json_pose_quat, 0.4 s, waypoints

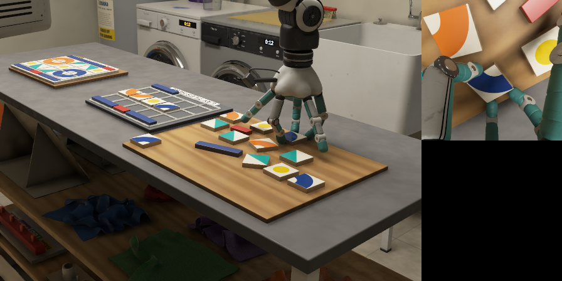R 592 -336 24, 0 0 -100, 95 -31 0, 50, tips 0 -33 147, 110 -36 132, 19 27 147, -20 27 146, -110 -36 131. Base. Camera -452 -782 436, 79 49 -36, 53 -85 1
{"arm": {"position": [0.592, -0.336, 0.024], "rotation": [0.001, 0.808, 0.589, 0.003], "gripper": 0.050, "thumb": [0.000, -0.033, 0.147], "index": [0.110, -0.036, 0.132], "middle": [0.019, 0.027, 0.147], "ring": [-0.020, 0.027, 0.146], "little": [-0.110, -0.036, 0.131]}, "base": [0.000, 0.000, 0.000]}

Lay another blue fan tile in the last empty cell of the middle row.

{"arm": {"position": [0.592, -0.327, 0.046], "gripper": 0.035, "thumb": [0.000, -0.029, 0.146], "index": [0.102, -0.033, 0.137], "middle": [0.018, 0.025, 0.146], "ring": [-0.018, 0.026, 0.146], "little": [-0.101, -0.033, 0.137]}}
